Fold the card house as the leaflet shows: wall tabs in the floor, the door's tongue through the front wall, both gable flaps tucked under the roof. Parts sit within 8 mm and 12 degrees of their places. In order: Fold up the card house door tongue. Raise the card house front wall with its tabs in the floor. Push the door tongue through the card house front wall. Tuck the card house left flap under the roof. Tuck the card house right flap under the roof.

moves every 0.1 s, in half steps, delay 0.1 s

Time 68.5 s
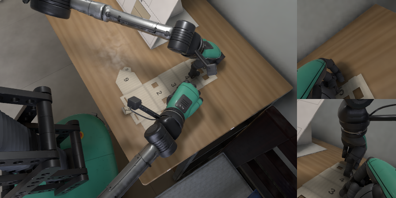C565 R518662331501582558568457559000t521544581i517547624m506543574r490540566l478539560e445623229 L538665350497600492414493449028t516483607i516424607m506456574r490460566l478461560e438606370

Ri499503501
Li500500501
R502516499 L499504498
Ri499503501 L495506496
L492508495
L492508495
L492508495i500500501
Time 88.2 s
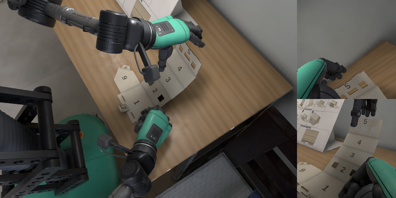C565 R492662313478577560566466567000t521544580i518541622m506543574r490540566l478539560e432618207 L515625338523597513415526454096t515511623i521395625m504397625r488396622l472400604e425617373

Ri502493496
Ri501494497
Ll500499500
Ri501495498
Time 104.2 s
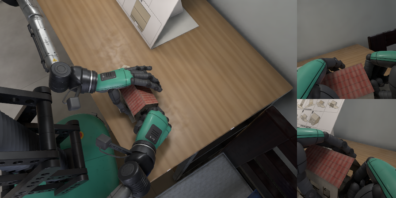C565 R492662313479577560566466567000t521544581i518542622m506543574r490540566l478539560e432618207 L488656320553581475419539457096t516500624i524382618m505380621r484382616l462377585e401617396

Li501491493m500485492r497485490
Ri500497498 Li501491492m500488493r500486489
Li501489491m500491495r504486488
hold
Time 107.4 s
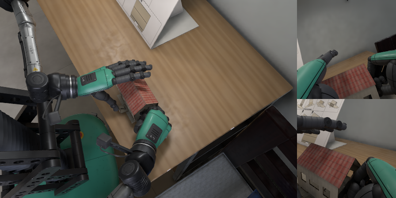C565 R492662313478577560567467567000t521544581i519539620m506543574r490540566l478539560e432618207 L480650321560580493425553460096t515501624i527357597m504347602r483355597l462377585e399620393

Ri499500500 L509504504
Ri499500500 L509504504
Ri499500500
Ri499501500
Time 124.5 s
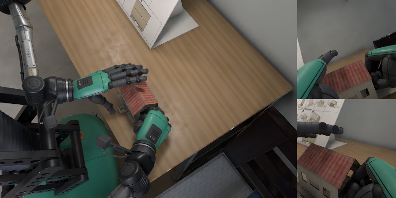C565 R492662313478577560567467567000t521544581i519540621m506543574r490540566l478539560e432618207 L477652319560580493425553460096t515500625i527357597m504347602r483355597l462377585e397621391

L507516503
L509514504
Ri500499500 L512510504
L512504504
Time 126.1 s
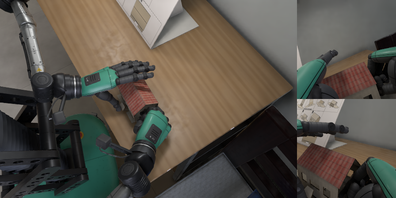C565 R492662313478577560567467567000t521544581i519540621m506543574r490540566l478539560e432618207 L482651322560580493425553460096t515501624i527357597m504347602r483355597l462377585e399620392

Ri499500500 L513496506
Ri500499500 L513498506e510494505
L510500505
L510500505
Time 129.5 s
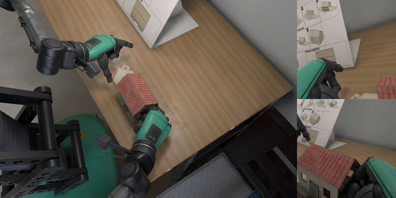C565 R492662313478577560567467567000t521544581i519540621m506543574r490540566l478539560e432618207 L473649349531595504448521417072t516512623i515393623m506456578r490459573l478461569e395620394

Lt499501500m500500496l501501494
Lt499492501i500503501l500500497
L504504502497496502500t500486502i500508502
L505508504496492505500t500487501i500511502
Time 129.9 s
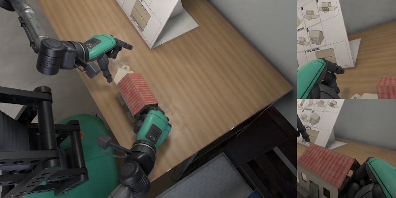C565 R492662313478577560567467567000t521544581i519540621m506543574r490540566l478539560e432618207 L473650349530595504450519416059t515502625i515400625m506456574r490460566l478461560e395620394

L505512504494490506500t500490497i500513499
Ri499501500 L505512504494490506500t500491491i500511494
L505510504494492506500t501488483i500510488
L505510504494492506500i501511484
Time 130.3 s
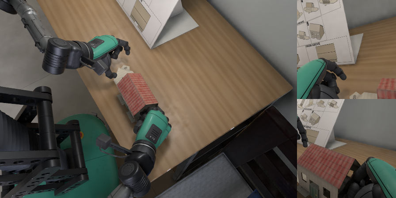C565 R492662313478577560567467567000t521544581i519540621m506543574r490540566l478539560e432618207 L474652350526596502455514412035t517487612i515418616m506456574r490460566l478461560e396622392

L506510506496490505500t500490491i501510489
L505512504494490506500t500491497i501510495
Ri500499500 L505512504494492506500t500495499i500503500m500500499r500500499l501500499
L503510505494492506500t500500499i500502499m500501500r500500501
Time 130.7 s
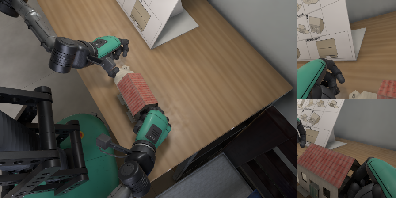C565 R492662313478577560567467567000t521544581i519540621m506543574r490540566l478539560e432618207 L474654351523597500460509409021t517478607i516428608m506456574r490460566l479461560e396623390

L505510504496490505500t500499500i500502500r500500501
L505510504495490503500m500500501
L505510504493492504500t500495499i501508498m500500499r500500499l500500499
L506510506494492506500t500499500i500500499m500499500r500500499l500500501
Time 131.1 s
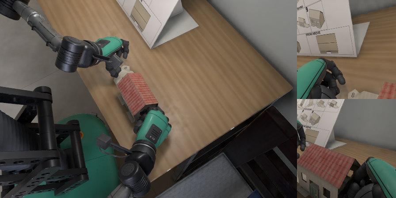C565 R492662313478577560567467567000t521544581i519540621m506543574r490540566l478539560e432618207 L475656352520598497465504406018t516477606i517431608m506457574r490460566l479461559e396624388

L506510506494490506500i500498500l500500501
L505510504496490505500m500500501
hold
Ri500501500 L503502501498498501500
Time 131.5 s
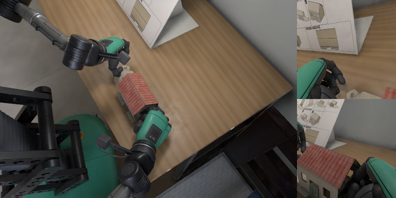C565 R492662313478577560567467567000t521544581i519540621m506543574r490540566l478539560e432618207 L475658352517598495471500404019t516477607i517429608m506456575r490460566l479461560e397624386

hold
hold
Ri499500500 L502514499498502501500
L503526501495502503500e496498505
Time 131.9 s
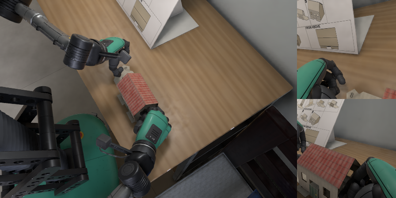C565 R492662313478577560567467567000t521544581i519540621m506543574r490540566l478539560e432618207 L476659352517598494471499404019t516477607i517429608m506456575r490460566l479461560e397624386

Ri500499500 L501530502493500504500e494498506
L503526501494500502500
L503518501
L503508501498500501500
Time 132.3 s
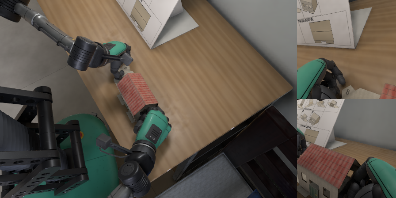C565 R492662313478577560567467567000t521544581i519540621m506543574r490540566l478539560e432618207 L476665353515598490471495405019t516477607i517429608m506456575r490460566l479461560e396624387

L502500499
hold
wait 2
L503504501
L503508501
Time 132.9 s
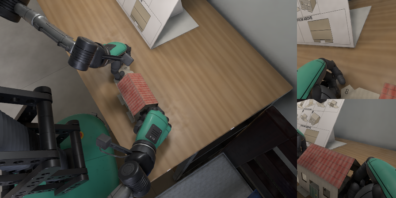C565 R492662313478577560567467567000t521544581i519540621m506543574r490540566l478539560e432618207 L476665352515598490471495404019t516477607i517429608m506456575r490460566l479461560e396624386

Ri500501500 L500514500
L500516500
L500518500
L500518500
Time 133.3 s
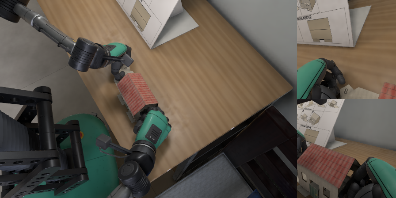C565 R492662313478577560567467567000t521544581i519541621m506543574r490540566l478539560e432618207 L476665352516598490471495404019t517476606i517429607m506456575r490460566l479461560e395624386

Ri500499500 L500520500
Ri500498500
Ri500498499 Li499501502
Ri500498499 Lt500501502
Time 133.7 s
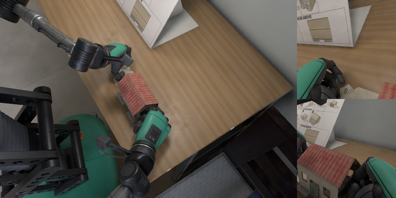C565 R492662313478577560567467567000t521544581i519540621m506543574r490540566l478539560e432618207 L476665352516598490471495404019t516476605i517429607m506456575r490460566l479461560e395624386

hold
Ri500499499 L503506501503500501500t501501502
L500514500504500500500i499501502
L500518500504500500500t501501502
hold
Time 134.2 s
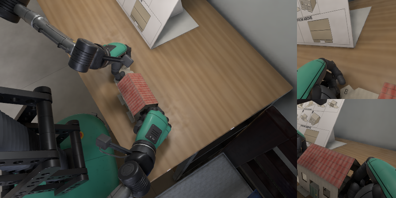C565 R492662313478577560567467567000t521544581i519540621m506543574r490540566l478539560e432618207 L476665353517598492471497404018t517477606i517430608m506457575r490460566l479461560e395625386

Ri500498499 Li500499502
hold
Ri500497499 Li499499501
Ri500496499 Lt500496501i500505500
Ri501496498
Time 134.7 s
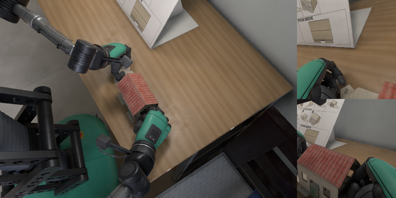C565 R492662313478577560567467567000t521544581i519540621m506543574r490540566l478539560e432618207 L476665353517598492471497404018t517476606i517431608m506457575r490460566l479461560e395625386

Li501505500
Ri500497498 L501518502t501496501i501505500
Ri500495498 Li500501500
R499518498i500497499
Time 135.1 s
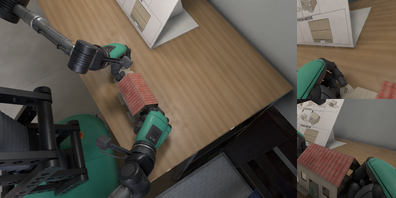C565 R492662313478577560567466567000t521544581i519540621m506543574r490540566l478539560e432618207 L476665352517598492471497404014t517475605i518435608m506457574r490460566l479461560e395625386

Lt500496501
Ri500497498 Lt500496501
R501518497i500498499 Li500500501
Ri500499499 Lt500496501
hold
Ri499500500
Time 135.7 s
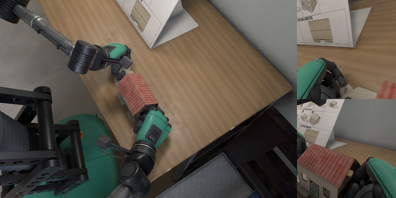C565 R492662313478577560567466567000t521544581i519540621m506543574r490540566l478539560e432618207 L476665352517598492471497404010t518470605i518434607m506457574r490460566l479461560e395625386

hold
L501518502502502503500
hold
Ri499500500 Lt499501501i500501500
Ri499501500 L501518502501500502500t499499501i500504499m500500497r500500498l500500498
Lt500498500r500500497l501500497
Lt500497501i501504499m500500497r500500497
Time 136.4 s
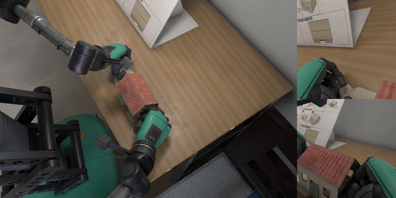C565 R492662313478577560567467567000t521544581i519540621m506543574r490540566l478539560e432618207 L476666353517598493471498404009t518469604i518435607m506457572r490460563l479461558e396625386

Ri499501501 Lm500500497r500500497l501499497
L500516500m500500497r500500497
hold
R501516497i499501500 Li500504499m500500497r500500497l500500498
hold
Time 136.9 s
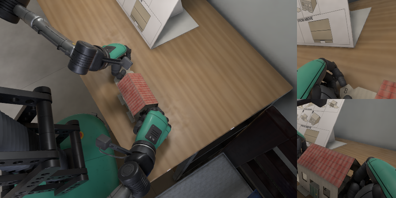C565 R492662313478577560566467567000t521544580i519540621m506543574r490540566l478539560e432618207 L476666353517598493471498404008t518469604i518435607m506457568r490460560l479460555e396625386

Ri499502500 Lm500500497r500499497l500500498
Ri498503501 L500516500504500500500
L499514498511500498500i501504499m500500497l500499498
L499514498516500499500
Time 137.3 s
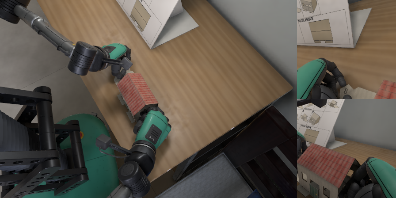C565 R492662313478577560567467567000t521544581i519541621m506543574r490540566l478539560e432618207 L476666353518598496471501404007t518468603i518435607m506456565r490459557l479460552e396625385

Ri499502501 L500512500519500497500m500499498r499499499
L500512500519500497500
L500512500518500495500t499499502i500505499r500498499l500499499
Ri499501500 L500512500518500495500m500499500
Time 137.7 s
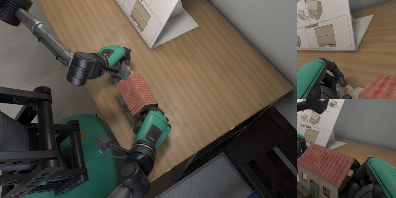C565 R492662313478577560567467567000t521544581i519541621m506543574r490540566l478539560e432618207 L476665353521597508471514405007t519467604i518435608m506456563r490458556l478459551e398625384

L500512500521500496500t500498501i501506498
L500514500521500496500
L500514500521500496500
Ri499500500 L500516500523500495500e501508483
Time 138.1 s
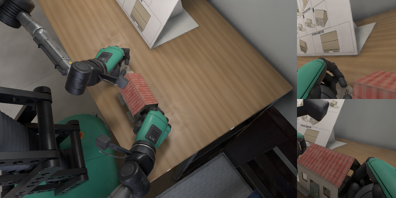C565 R492662313478577560566467567000t521544581i518541621m506543574r490540566l478539560e432618207 L476664353525595519472526408007t519467604i518437608m506455563r490457556l478458550e399626382

R502516499 L500518500523500495500e498510478
Ri500499500 L501518502519500497500t499498501m500501501r499500501l501501501e495508482
hold
Ri500497499 Li500503500m500501502r500501502l500501502
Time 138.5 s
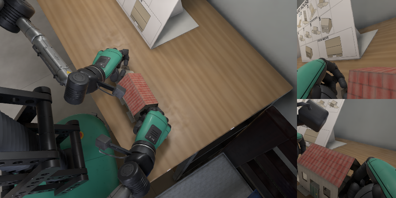C565 R492662313478577560566466567000t521544581i519541621m506543574r490540566l478539560e432618207 L476663352528592528473535410003t519465604i518439606m506456563r490457557l478459551e399627379

hold
hold
L502520506504500502500m500500501
L502514506490500506500m500500502r500500501l501500501e480506494
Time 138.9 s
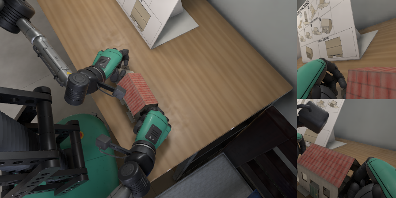C565 R492662313478577560567466567000t521544581i519540621m506543574r490540566l478539560e432618207 L476663352527592528473535410003t518466605i518439607m506456565r490458558l478459553e399627379

L502506506474500512500t499500501i500501501m500500505r500500503l501501502e458512486
L502500506465500513500t499502501i500500501m500500506r500501504l501501505e454512484
L502494506464500511500m500500506l500501505
Ri499501500 L505494511463500512500m500501504r500500502
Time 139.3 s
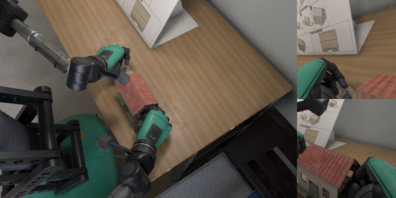C565 R492662313478577560567467567000t521544581i519539620m506543574r490540566l478539560e432618207 L476663353520598506471512405005t517467606i518438608m506456572r490459562l479461557e392629377

L507498515464502511500m500500502r500500502l500500502
Ri499501500 L506502513478500507500m500500501r500500502
L503502505492500503500r500500502
Ri499500500
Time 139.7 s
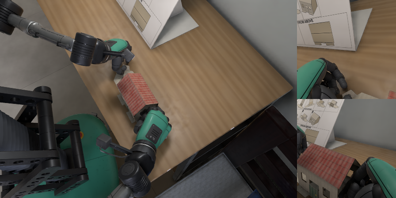C565 R492662313478577560567467567000t521544581i519539620m506543574r490540566l478539560e432618207 L476663355514598489471494405005t517467606i518438608m506457574r490459564l478461559e390628378

Lr500501501
Ri500499500 L501500502500500500500r500501501
L502502503494500502500
L502504503488500503500
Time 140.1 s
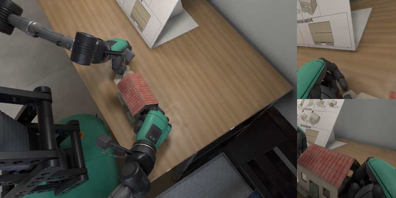C565 R492662313478577560567467567000t521544581i519539620m506543574r490540566l478539560e432618207 L476663355514598487470491405005t517467606i518438608m506457574r490460566l478461559e389628378

L500506500
L501508497
L500506496
L500504496
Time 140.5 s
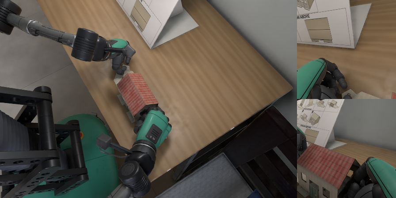C565 R492662313478577560567467567000t521544581i519539621m506543574r490540566l478539560e432618207 L476664354513598484471488405005t517467606i518438608m506457574r490460566l478461559e389628378

L500500496
Ri500501500 L501498494
L500494493
Ri499501500 L500492493
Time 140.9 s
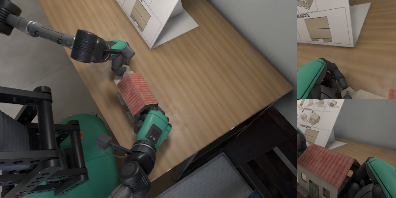C565 R492662313478577560567467567000t521544581i519539620m506543574r490540566l478539560e432618207 L476664353513598484471488405005t517467606i518438608m506457574r490460566l478461559e389629378

R498516497 L500492493
L499492491
Ri500499500 L497494488
L498496485
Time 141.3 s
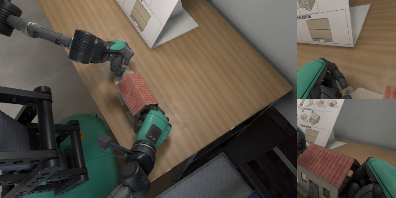C565 R492662313478577560567467567000t521544581i519539620m506543574r490540566l478539560e432618207 L475662351513598484471489405005t517467606i518438608m506457574r490460566l478461559e389629377

Ri500499500 L498498485
Ri500499500 L499500487
L497502488
L498506489
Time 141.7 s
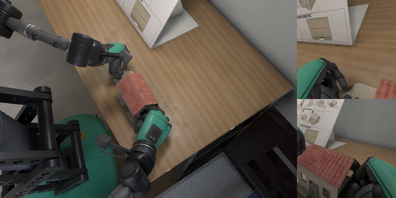C565 R492662313478577560567467567000t521544580i519539621m506543574r490540566l478539560e432618207 L474662348513598484471488405005t517467606i518438608m506457574r490460566l478461559e389629375

L499510491
L500512493i500502499
Ri500501500 L498510494
Ri499501500 L500508496
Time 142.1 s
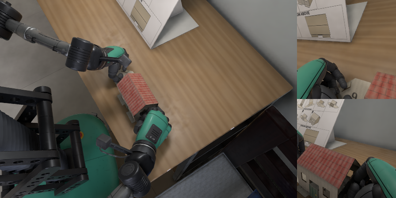C565 R492662313478577560567467567000t521544580i519539621m506543574r490540566l478539560e432618207 L474664347513598484471489405005t517467606i518439607m506457574r490460566l478461559e389630374

Ri499502501
hold
L502494503i499500500
L504486507
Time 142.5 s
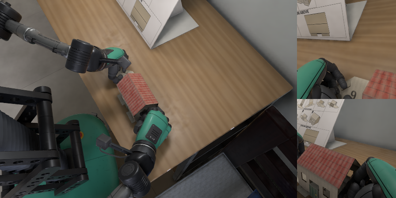C565 R492662313478577560567467567000t521544581i519539621m506543574r490540566l478539560e432618207 L474664347513598484471489405005t517467606i518439607m506457574r490460566l478461559e389630374

L505486511
Ri499502501 L507490515
Ri499503501 L508496516i500499500
L508502516e502496515
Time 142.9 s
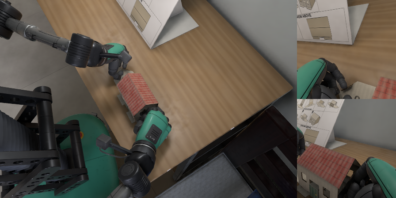C565 R492662313478577560567467567000t521544581i519540621m506543574r490540566l478539560e432618207 L475662350513598484471488405005t517467606i518439607m506457574r490460566l478461559e389629376

Ri499504501 L506508513508498497500
L504510510516498495500i500500501
L503512505520500494500
L502514503520500494500
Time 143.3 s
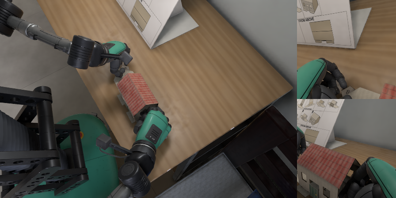C565 R492662313478577560567467567000t521544581i519540620m506543574r490540566l478539560e432618207 L476663353517598495471500404005t517467606i518438608m506457574r490460566l478461559e390629377

hold
Ri499502502
Ri499502501
Ri499501501 Li500502500
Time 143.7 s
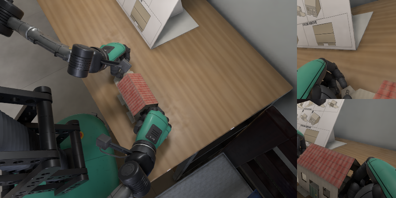C565 R492662313478577560567467567000t521544581i519540621m506543574r490540566l478539560e432618207 L475664353518598498471503404006t517467606i518437608m506457574r490460566l478461559e390629377

hold
hold
Li500503499
Li500503498
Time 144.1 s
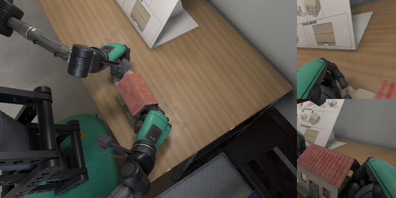C565 R492662313478577560567467567000t521544581i519539621m506543574r490540566l478539560e432618207 L475664353518598498471503404006t517467606i518437609m506457574r490460566l478461559e390629377

Ri499502501
Ri499503501 L503500498498500501500i500504498
L502500496494500502500
Ri499504501 L501498494490500504500
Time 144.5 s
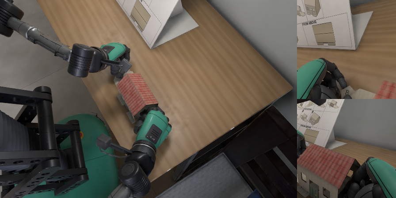C565 R492662313478577560567467567000t521544581i519539621m506543574r490540566l478539560e432618207 L476664353517598496471502404006t517467606i518437608m506457574r490460566l478461559e390629377

L500496493490502504500
L500496493490502504500
L501496490490500504500i500505498
Ri499503502 L500498488490500504500
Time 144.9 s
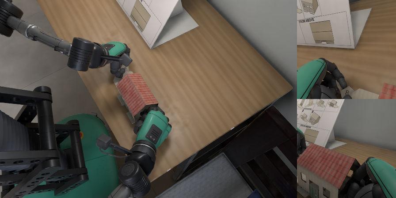C565 R492662313478577560567467567000t521544581i519540620m506543574r490540566l478539560e432618207 L475663352515598490471495404005t517467606i518438607m506457574r490460566l478461559e390629377

Ri499502502 L499500487490500504500i500504499
Ri499501501 L497502488492500503500
Ri499501500 L498502489494500502500i499499501
L498502489i499498502
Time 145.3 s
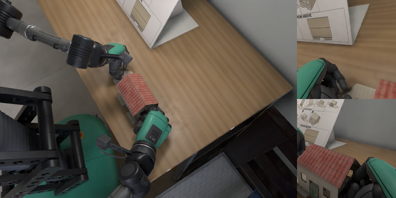C565 R492662313478577560567467567000t521544581i519540621m506543574r490540566l478539560e432618207 L474663349514598484471489405003t517467606i519442606m506457574r490460566l478461559e389629375

L499504491i499497502
L499508491
Ri500500501 L500510493i499497501
L501508494i499497501
